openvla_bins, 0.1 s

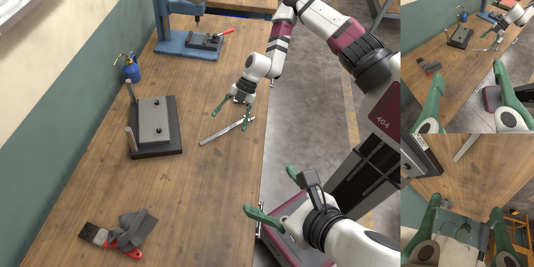R 103 -46 948, -38 84 38, 89 45 -11, 100. L 139 114 523, -38 -22 90, 77 -62 17, 100. Camera 900, 0 -60 -80

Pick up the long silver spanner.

131 123 138 139 143 135 255 128 128 128 128 128 128 255
